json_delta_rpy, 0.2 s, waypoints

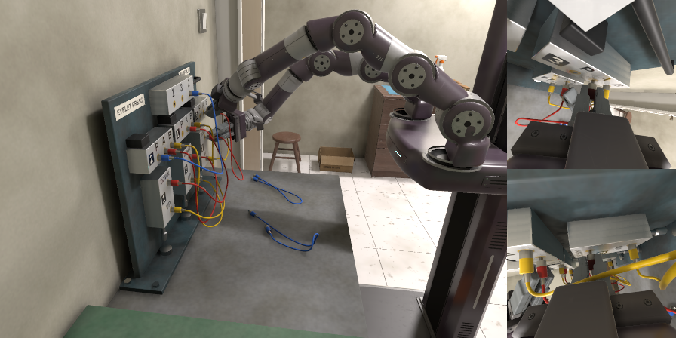R 711 -28 216, 64 76 -14, -1 -17 -99, 13. L 708 -15 302, 63 -48 -60, 1 -78 63, 12. Base. Camera 429 1015 592, 13 -90 -42, -99 -14 0

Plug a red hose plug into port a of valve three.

{"right": {"position": {"x": 12.2, "y": -0.3, "z": 2.0}, "rotation": {"roll": -0.3, "pitch": -0.4, "yaw": -0.4}, "grip": 0.00}, "left": {"position": {"x": 11.9, "y": 1.7, "z": 2.0}, "rotation": {"roll": -0.2, "pitch": -0.1, "yaw": 0.5}, "grip": 0.00}, "base": {"forward": -0.1, "left": -0.1, "turn_left": 0.0}}
